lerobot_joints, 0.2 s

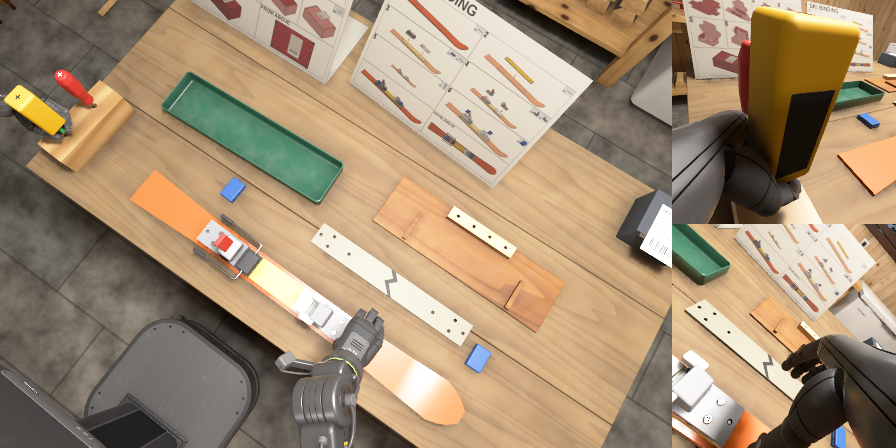R joints 122 77 -121 121 68 -60 50, 493 -319 152, 0 0 -100, 100 0 0, 74, tips 13 -4 105, 18 82 105, 3 83 106, -11 83 102, -23 81 89. L joints 48 85 -62 83 147 -53 -19, 477 403 102, -12 -74 -66, -99 12 4, 11, tips 12 -30 102, 17 -54 104, 3 -53 103, -11 -51 101, -23 -54 91. Torso joints 651. Base. Camera 475 -282 972, 20 12 -97, 58 -81 2
{"right_j1.pos": 121.5, "right_j2.pos": 77.0, "right_j3.pos": -121.4, "right_j4.pos": 120.6, "right_j5.pos": 68.2, "right_j6.pos": -59.7, "right_j7.pos": 49.7, "right_grip.pos": 92, "right_thumb_x.pos": 12.6, "right_thumb_y.pos": -4.2, "right_thumb_z.pos": 104.6, "right_index_x.pos": 17.9, "right_index_y.pos": 82.4, "right_index_z.pos": 105.3, "right_middle_x.pos": 3.3, "right_middle_y.pos": 82.9, "right_middle_z.pos": 105.5, "right_ring_x.pos": -10.9, "right_ring_y.pos": 83.0, "right_ring_z.pos": 102.0, "right_little_x.pos": -22.7, "right_little_y.pos": 80.9, "right_little_z.pos": 89.3, "left_j1.pos": 47.9, "left_j2.pos": 84.9, "left_j3.pos": -61.6, "left_j4.pos": 83.5, "left_j5.pos": 146.5, "left_j6.pos": -53.3, "left_j7.pos": -18.8, "left_grip.pos": 14, "left_thumb_x.pos": 12.3, "left_thumb_y.pos": -29.7, "left_thumb_z.pos": 102.4, "left_index_x.pos": 17.3, "left_index_y.pos": -54.5, "left_index_z.pos": 104.2, "left_middle_x.pos": 3.1, "left_middle_y.pos": -52.7, "left_middle_z.pos": 103.2, "left_ring_x.pos": -11.0, "left_ring_y.pos": -51.0, "left_ring_z.pos": 101.3, "left_little_x.pos": -23.0, "left_little_y.pos": -54.4, "left_little_z.pos": 91.1, "t1.pos": 650.5, "forward.pos": 0.0, "left.pos": 0.0, "turn_left.pos": 0.0}

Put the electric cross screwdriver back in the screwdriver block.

{"right_j1.pos": 121.5, "right_j2.pos": 77.1, "right_j3.pos": -121.4, "right_j4.pos": 120.6, "right_j5.pos": 68.2, "right_j6.pos": -59.7, "right_j7.pos": 49.7, "right_grip.pos": 84, "right_thumb_x.pos": 12.6, "right_thumb_y.pos": -0.3, "right_thumb_z.pos": 105.1, "right_index_x.pos": 17.9, "right_index_y.pos": 80.0, "right_index_z.pos": 105.8, "right_middle_x.pos": 3.3, "right_middle_y.pos": 81.8, "right_middle_z.pos": 105.5, "right_ring_x.pos": -10.9, "right_ring_y.pos": 81.1, "right_ring_z.pos": 102.0, "right_little_x.pos": -23.7, "right_little_y.pos": 81.9, "right_little_z.pos": 89.3, "left_j1.pos": 47.9, "left_j2.pos": 84.9, "left_j3.pos": -61.5, "left_j4.pos": 83.5, "left_j5.pos": 146.4, "left_j6.pos": -53.3, "left_j7.pos": -18.7, "left_grip.pos": 0, "left_thumb_x.pos": 12.8, "left_thumb_y.pos": -30.6, "left_thumb_z.pos": 101.9, "left_index_x.pos": 17.3, "left_index_y.pos": -54.0, "left_index_z.pos": 104.1, "left_middle_x.pos": 3.1, "left_middle_y.pos": -52.7, "left_middle_z.pos": 103.2, "left_ring_x.pos": -11.0, "left_ring_y.pos": -51.0, "left_ring_z.pos": 101.3, "left_little_x.pos": -23.0, "left_little_y.pos": -54.4, "left_little_z.pos": 91.1, "t1.pos": 650.6, "forward.pos": 0.0, "left.pos": -0.1, "turn_left.pos": 0.0}
